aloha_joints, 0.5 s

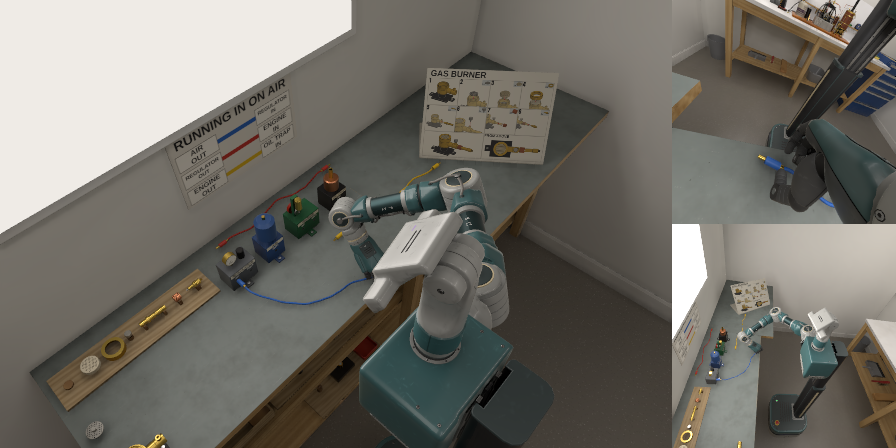R joints 70 54 -97 87 -80 100 54, 395 -306 18, -6 -23 -97, -96 28 0, 13, tips 17 27 107, 17 67 108, 7 43 74, -10 40 66, -21 39 59. Torso joints 761. Base. Camera -106 364 1227, 46 -45 -77, -72 -69 -3
[1.227, 0.945, -1.694, 1.520, -1.398, 1.738, 0.950, 0.14, 0.017, 0.027, 0.107, 0.017, 0.067, 0.108, 0.007, 0.043, 0.074, -0.010, 0.040, 0.066, -0.021, 0.039, 0.059, 0.761, 0.000, 0.000, 0.000]

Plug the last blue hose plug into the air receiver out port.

[1.207, 0.940, -1.700, 1.493, -1.412, 1.720, 0.925, 0.14, 0.017, 0.027, 0.107, 0.017, 0.067, 0.108, 0.007, 0.043, 0.074, -0.010, 0.040, 0.066, -0.021, 0.039, 0.059, 0.761, 0.000, 0.000, 0.000]
